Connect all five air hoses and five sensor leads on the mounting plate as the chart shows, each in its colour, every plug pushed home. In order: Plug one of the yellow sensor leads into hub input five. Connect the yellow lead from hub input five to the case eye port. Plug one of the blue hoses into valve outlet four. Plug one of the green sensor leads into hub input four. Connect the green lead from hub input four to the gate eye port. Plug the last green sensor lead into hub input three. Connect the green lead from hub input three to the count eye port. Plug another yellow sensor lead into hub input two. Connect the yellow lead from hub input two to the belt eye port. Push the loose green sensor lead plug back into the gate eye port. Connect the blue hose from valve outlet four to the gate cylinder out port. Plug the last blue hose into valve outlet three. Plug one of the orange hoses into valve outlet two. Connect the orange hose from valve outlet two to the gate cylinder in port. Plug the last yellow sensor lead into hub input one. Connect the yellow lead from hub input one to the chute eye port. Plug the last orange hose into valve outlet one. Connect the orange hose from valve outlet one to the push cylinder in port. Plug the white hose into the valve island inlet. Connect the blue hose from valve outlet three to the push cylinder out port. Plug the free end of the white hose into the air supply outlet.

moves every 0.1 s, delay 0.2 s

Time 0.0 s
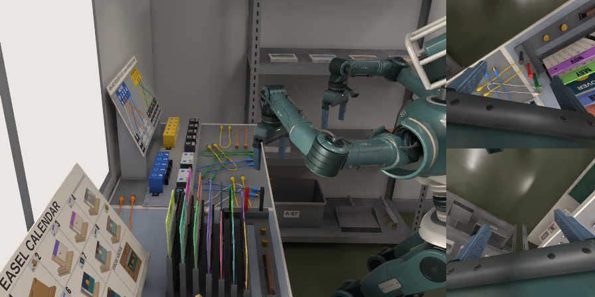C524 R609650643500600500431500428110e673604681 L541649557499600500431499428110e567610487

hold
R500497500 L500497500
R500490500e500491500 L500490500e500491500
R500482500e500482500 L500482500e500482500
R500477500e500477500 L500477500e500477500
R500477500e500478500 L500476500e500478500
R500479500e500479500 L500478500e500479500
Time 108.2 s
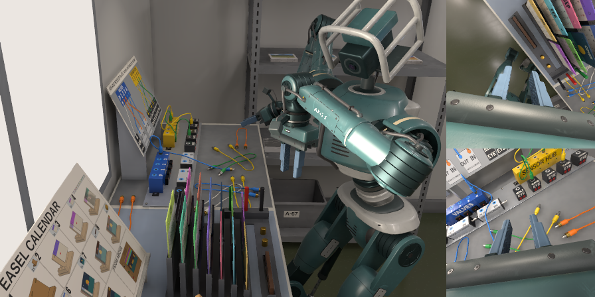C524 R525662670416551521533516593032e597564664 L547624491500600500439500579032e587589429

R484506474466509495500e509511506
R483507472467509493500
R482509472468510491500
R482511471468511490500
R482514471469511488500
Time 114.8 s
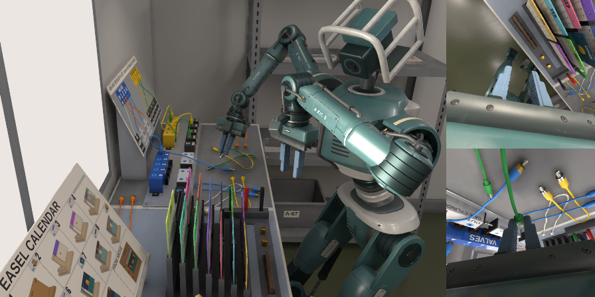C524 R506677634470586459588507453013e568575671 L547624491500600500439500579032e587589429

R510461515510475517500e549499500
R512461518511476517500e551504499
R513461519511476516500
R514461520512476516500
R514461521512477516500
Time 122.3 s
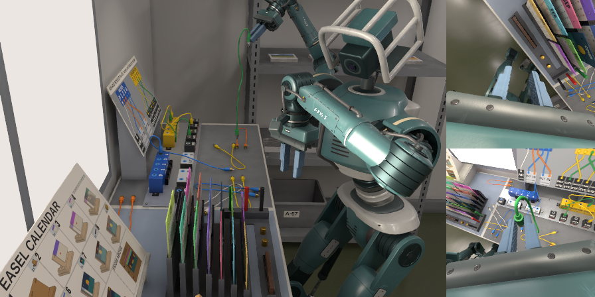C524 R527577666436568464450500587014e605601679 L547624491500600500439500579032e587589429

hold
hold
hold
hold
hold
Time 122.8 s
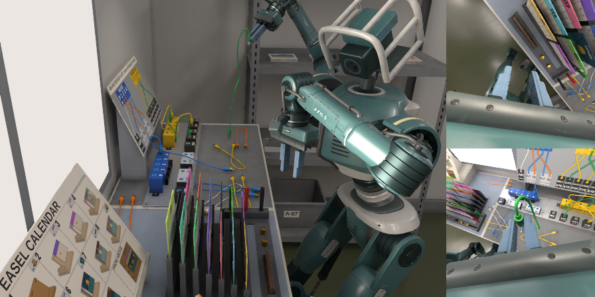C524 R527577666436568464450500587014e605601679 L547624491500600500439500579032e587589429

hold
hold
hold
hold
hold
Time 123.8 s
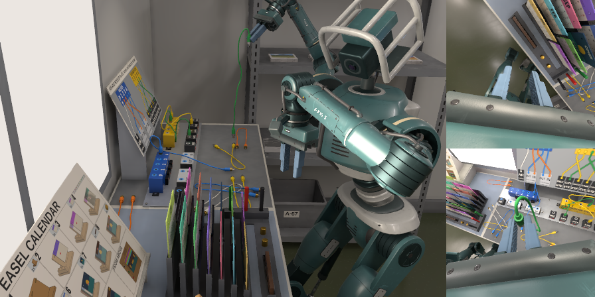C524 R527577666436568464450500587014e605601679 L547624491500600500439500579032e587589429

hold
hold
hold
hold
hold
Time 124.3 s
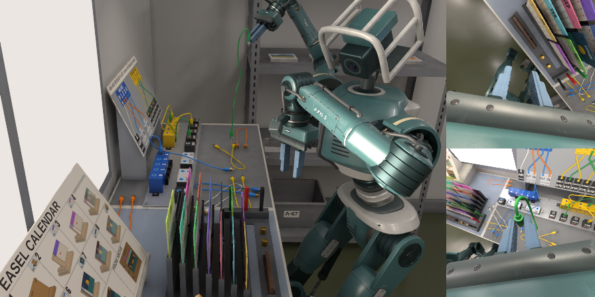C524 R527577666436568464450500587014e605601679 L547624491500600500439500579032e587589429

hold
hold
hold
hold
hold
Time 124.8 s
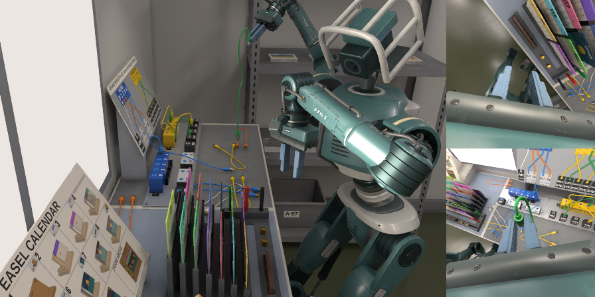C524 R527577666436568464450500587014e605601679 L547624491500600500439500579032e587589429

hold
hold
hold
hold
hold
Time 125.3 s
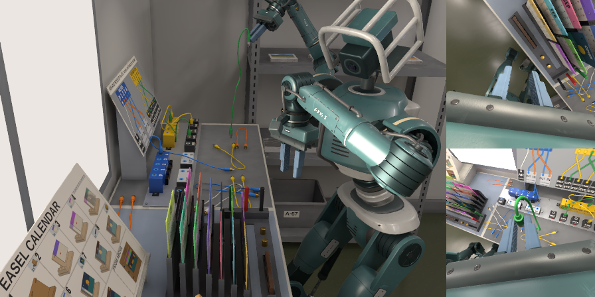C524 R527577666436568464450500587014e605601679 L547624491500600500439500579032e587589429

hold
hold
hold
hold
hold
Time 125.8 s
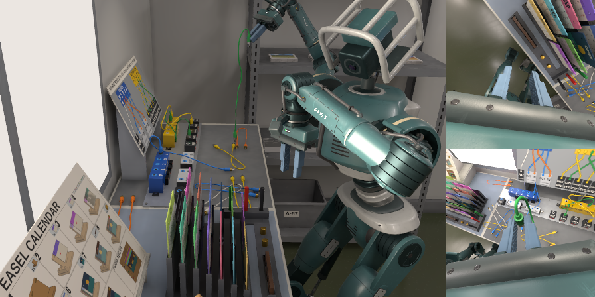C524 R527577666436568464450500587014e605601679 L547624491500600500439500579032e587589429

hold
hold
hold
hold
hold
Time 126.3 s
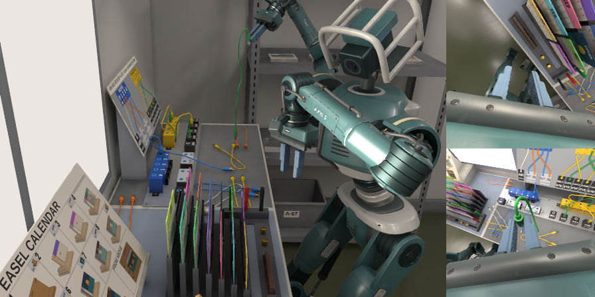C524 R527577666436568464450500587014e605601679 L547624491500600500439500579032e587589429

hold
hold
hold
hold
hold
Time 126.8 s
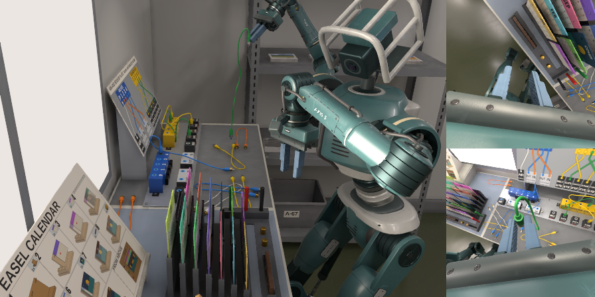C524 R527577666436568464450500587014e605601679 L547624491500600500439500579032e587589429

hold
hold
R501500505
R502501512
R503503521e507495497
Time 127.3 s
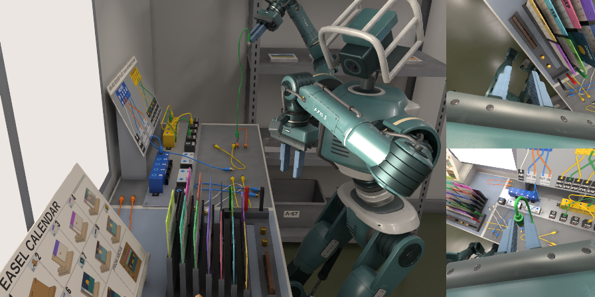C524 R527577667436568464450500587014e605601679 L547624491500600500439500579032e587589429

R504504528e509492496
R505504532500502499500
R504506535500504499500
R501508536501506498500
R497510535501508497500
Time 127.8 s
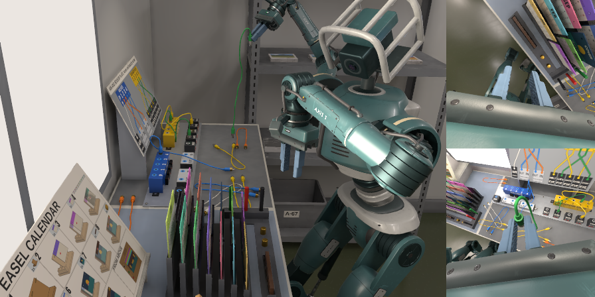C524 R529579680436568464452501588014e607599678 L547624491500600500439500579032e587589429

R490515532501510497500
R482519529501511498500
R477522524501511498500
R474523519501511498500
R471523515501511498500
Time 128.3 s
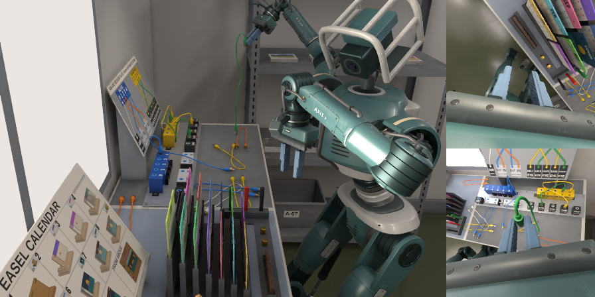C524 R524587698434571476467501594014e604598678 L547624491500600500439500579032e587589429

R470523511501510498500
R469524508500509499500
R469523507500508499500
R469523506501508499500
R469523505501508500500
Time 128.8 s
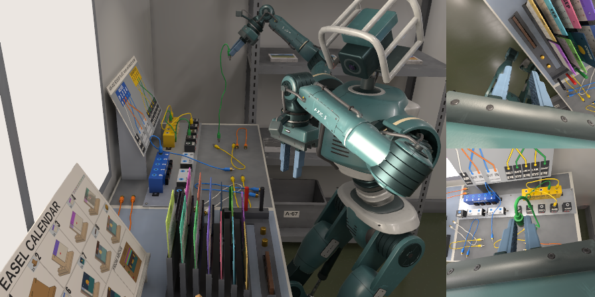C524 R508600705434574489485501599014e600600680 L547624491500600500439500579032e587589429

R468524504501508500500
R467525505500509499500
R465528505500510499500
R463530506501511500500
R460533507501513501500
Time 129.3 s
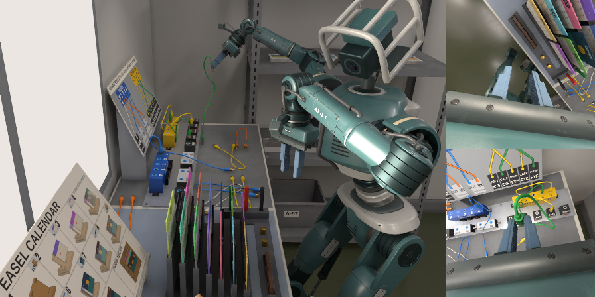C524 R490613707434575499500501600014e592601681 L547624491500600500439500579032e587589429

R458537508501515501500
R457540508501517501500e466509500
R457541509502518501500
R459542510502519502500
R462544510502520503500
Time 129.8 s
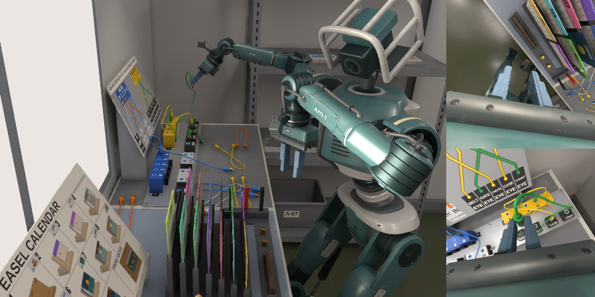C524 R468633711436575518526500596014e577603681 L547624491500600500439500579032e587589429

R465545511502522504500
R468546512503522505500
R475545513503516504500
R482543513502511503500
R489537511
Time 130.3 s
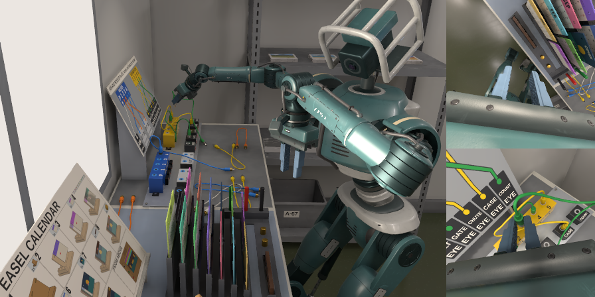C524 R448657716442570543559500581014e555613677 L547624491500600500439500579032e587589429

R493531507
R497522504
R499515502
R500507501
hold
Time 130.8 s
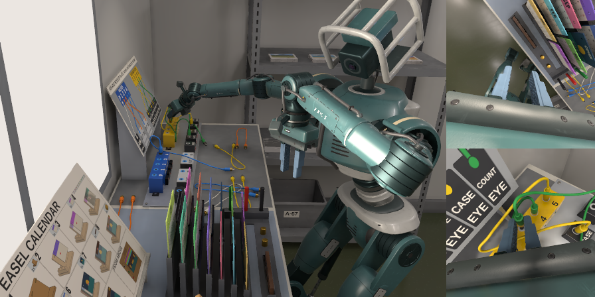C524 R443674720444568547564500577014e544622671 L547624491500600500439500579032e587589429

hold
hold
hold
R499500500
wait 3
R500501499499500500500
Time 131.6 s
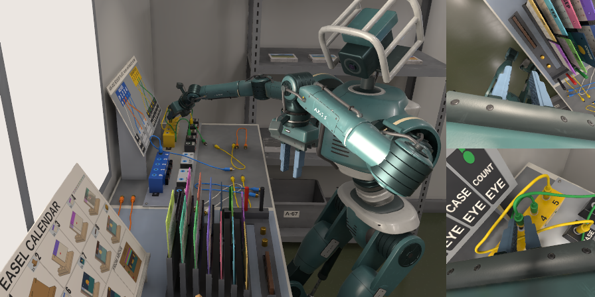C524 R443675721444568547564500577014e543623670 L547624491500600500439500579032e587589429

R499503498499500499500
R499505497499500499500
R499505497499500499500
R500505498
R500504499
R500505500
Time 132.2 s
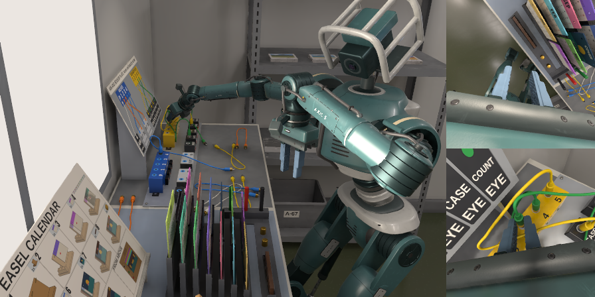C524 R443677719445569546564500577014e542623669 L547624491500600500439500579032e587589429

R500505501
R500505500
R501507500
R501509500
R501511499
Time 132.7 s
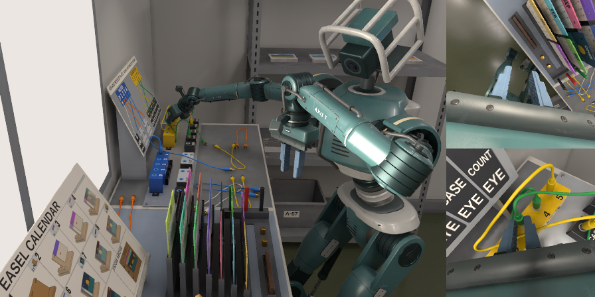C524 R442679719445569546564500577014e542624669 L547624491500600500439500579032e587589429

R501513499
R501516499
R501518499
R501520499
R502521498
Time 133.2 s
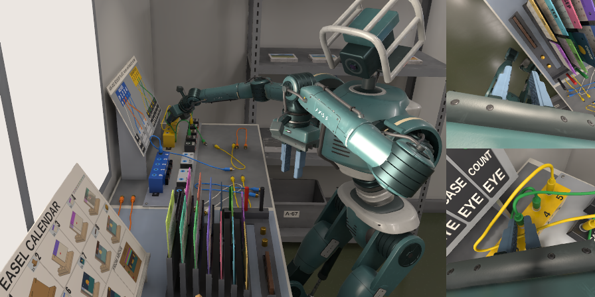C524 R442679719443567547564501577014e542624669 L548624490500600500439500579032e587589429

R503522497
R503523497
R502523497
R502521497
R503518497
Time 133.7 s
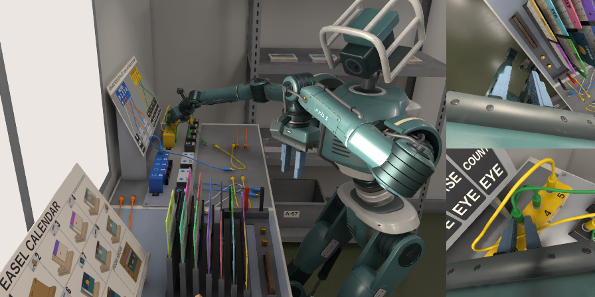C524 R442681719442567547564502577015e542625669 L548624490500600500439500579032e587589429

hold
hold
hold
R501507499496500493500
R499501501494500491500
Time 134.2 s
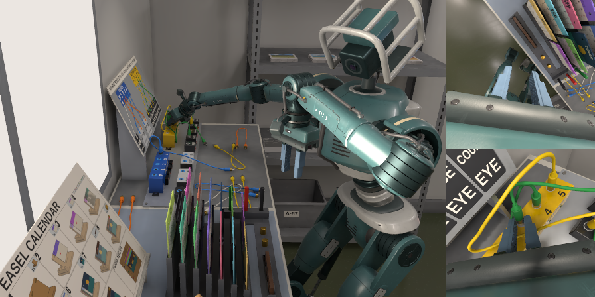C524 R442683719442567547564502577014e541626668 L548624490500600500439500579032e587589429

R498499501494500492500
R498499501496500495500
R499499499497500497500
R499500499499500499500
hold
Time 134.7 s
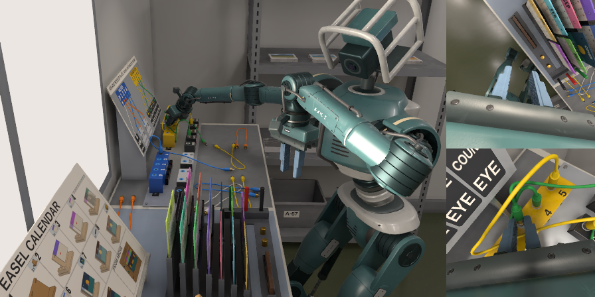C524 R442682720450576542565500576014e535627663 L547624491500600500439500579032e587589429

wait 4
R500501500
hold
R500501500
hold
hold
R500502500
R500503500
R500505499
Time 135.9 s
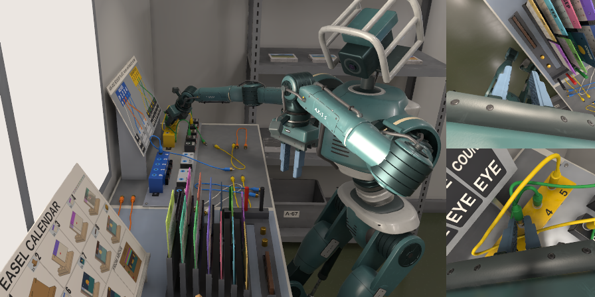C524 R441682720451577541565500576014e533627662 L547624491500600500439500579032e587589429

R500507498
R500509498
R500511498
R501513498
R501515497
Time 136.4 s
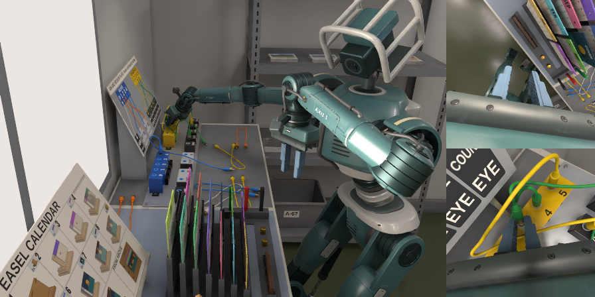C524 R441682720450575542565500576014e533627662 L548624490500600500439500579032e587589429

R501515497
R501517497
R501518497
hold
hold
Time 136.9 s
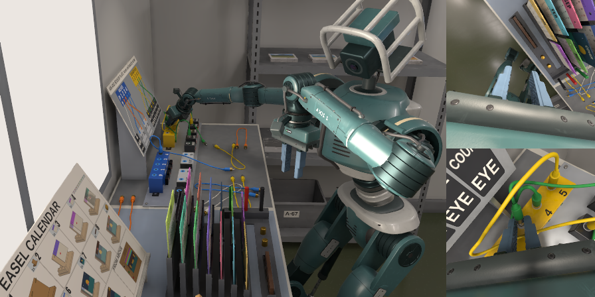C524 R441683720449574543565501576014e533628662 L548624490500600500439500579032e587589429

R502503497
R504488497
R507473495
R509462494
R509461492499500500500
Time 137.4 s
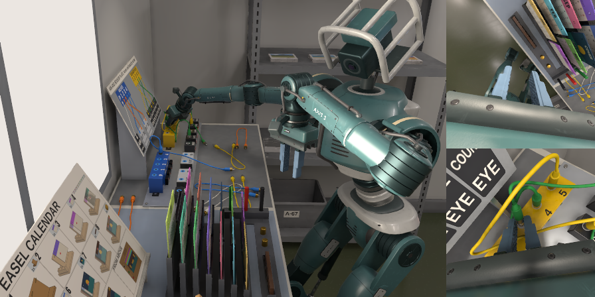C524 R442682720451576542564500576014e536626664 L547624491500600500439500579032e587589429

R510463491498500498500
R516466486494501495500
R522472481491501493500
R528482477490501492500
R532489474490501492500
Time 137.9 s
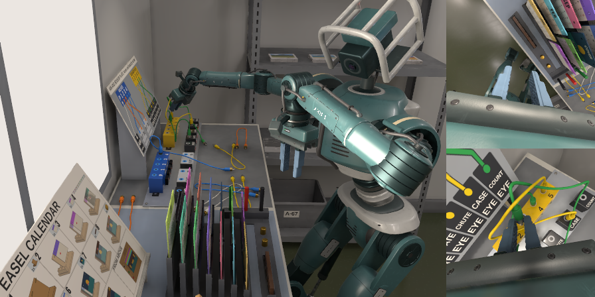C524 R448662715454580539565501576014e546617672 L547624491500600500439500579032e587589429

R534495472491501492500
R534498471492501493500
R534501471492501493500
R534505471492502492500e522493507
R532507469492502492500
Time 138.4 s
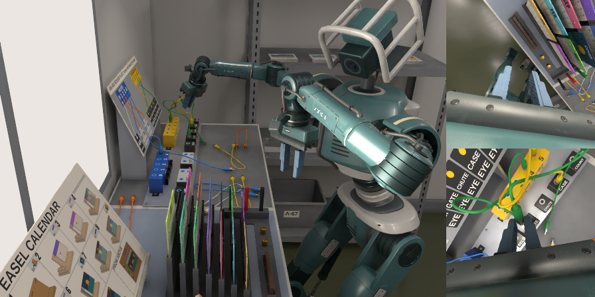C524 R466656701467591525567504574014e558610678 L547624491500600500439500579032e587589429

R531508468491501492500
R530511469491501491500
R528513468491502491500
R526516466491502491500
R524519466491502491500
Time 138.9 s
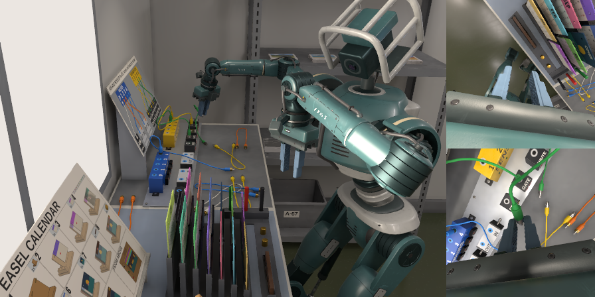C524 R483660684481598512570505571014e569606681 L547624491500600500439500579032e587589429

R522522467490502490500
R520524470489502489500
R518529474488502488500
R514534479488502488500
R509538486489502488500
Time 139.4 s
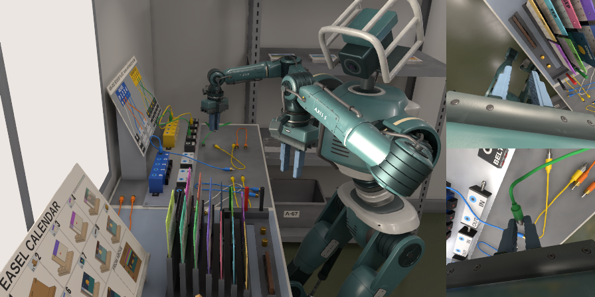C524 R496669668498600497573504568014e570605681 L547624491500600500439500579032e587589429

R505539494490502489500
R502538498493501493500
R500535499497501496500
R500527500
R500518501
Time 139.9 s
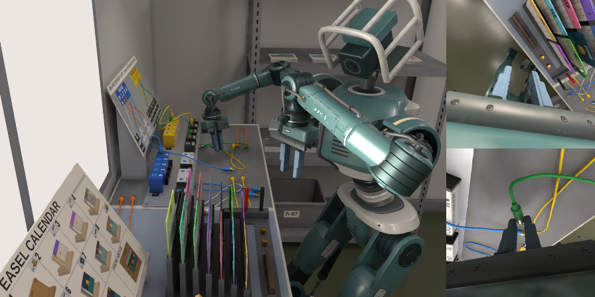C524 R501691660520595476576501564014e560611679 L547624491500600500439500579032e587589429

R500509501
hold
hold
hold
hold
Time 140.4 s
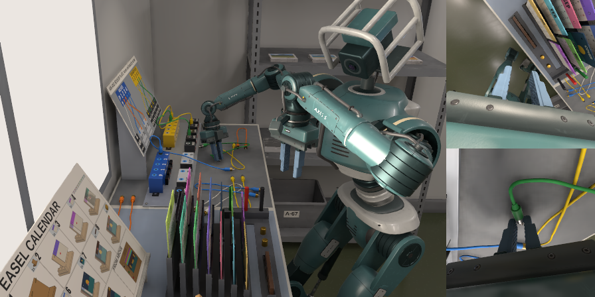C524 R502699660521595475577500564014e557614678 L547624491500600500439500579032e587589429

hold
R500499500
hold
hold
hold
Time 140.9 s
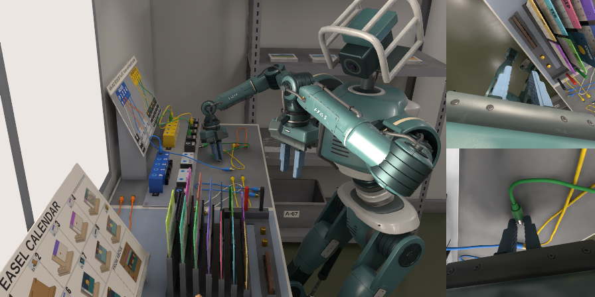C524 R502699660521595475577500564014e557613678 L547624491500600500439500579032e587589429

R500500500500500500513
hold
R500499499
hold
hold
hold
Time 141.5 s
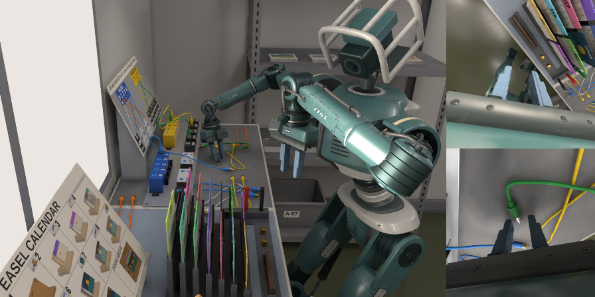C524 R502699660521595475577500564027e557613678 L547624491500600500439500579032e587589429

R500498501
R500495501
R500490500
R500485500
R500481500
R500479500
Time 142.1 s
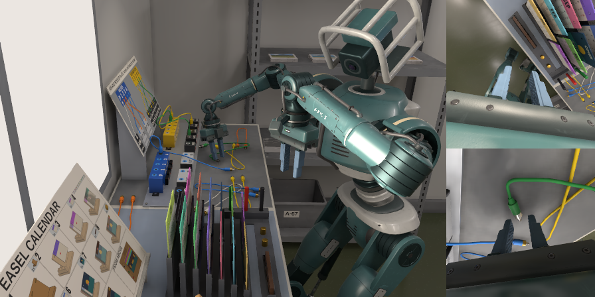C524 R501696660521595475577500564027e558613678 L547624491500600500439500579032e587589429

R500482500500500500505
R500488500
R500493500
hold
hold
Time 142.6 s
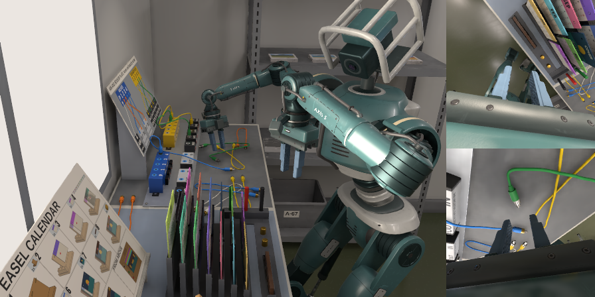C524 R501687660520595475577500564032e561610679 L547624491500600500439500579032e587589429

hold
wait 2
R499500500500504501500
R498499502500510502500
R496497508500518504500
R493493516499524505500e515494504
